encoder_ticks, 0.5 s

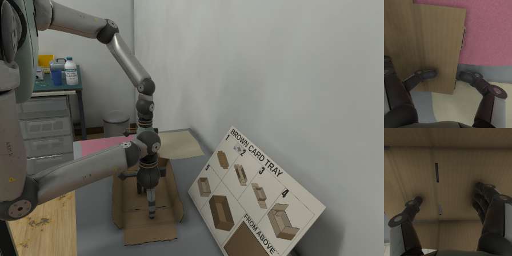R joints -7 1 -19 103 -5 -96 -59, 398 -105 19, 1 1 -100, 11 99 1, 105, tips 0 -63 145, 23 60 147, 0 60 146, -23 60 147. L joints 76 33 -124 88 -44 -6 43, 471 192 3, -1 -11 -99, 20 97 -11, 39, tips 0 29 129, 23 -103 129, 0 -28 130, -23 -102 129. Torso joints 855. Base. Camera 202 -793 670, 39 80 -45, 91 -41 8
1971,2065,1827,3225,1986,957,1380,105,0,-63,145,23,60,147,0,60,146,-23,60,147,2913,2423,643,3050,1548,1977,2533,39,0,29,129,23,-103,129,0,-28,130,-23,-102,129,855,0,0,2048

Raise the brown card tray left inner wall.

1968,2079,1812,3202,1986,985,1389,90,0,-55,146,23,53,149,0,61,147,-23,61,147,2911,2414,647,3049,1543,1974,2541,40,0,29,129,23,-103,129,0,-28,130,-23,-103,130,854,0,0,2048
